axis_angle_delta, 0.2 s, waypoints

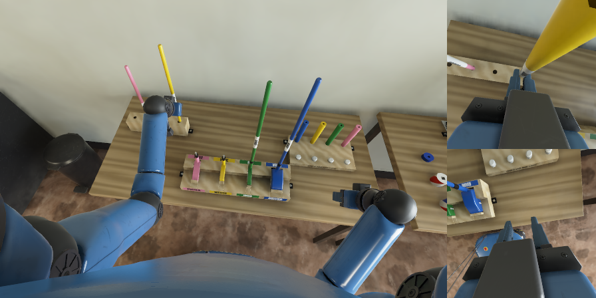R 377 -350 188, 41 0 -91, 0 -100 0, 41. L 694 275 172, 64 0 -77, 0 -100 0, 11. Base. Camera 99 8 872, 52 6 -85, 11 -99 0

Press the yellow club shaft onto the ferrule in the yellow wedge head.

right position: 0.0 0.0 0.0
left position: -3.6 -3.4 1.5; gripper: 0.0
base: 0.0 0.0 0.0
